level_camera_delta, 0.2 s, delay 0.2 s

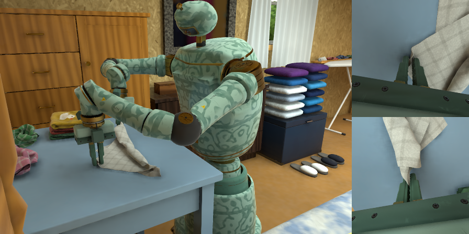R -222 344 968, 3 96 -28, -93 -8 -35, 2. L -248 371 739, 0 100 0, 86 0 50, 10. Base. Camera 1204, 0 30 95, 100 1 0

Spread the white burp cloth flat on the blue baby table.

R500500500500500500501 L502504501500500500490 B500500500
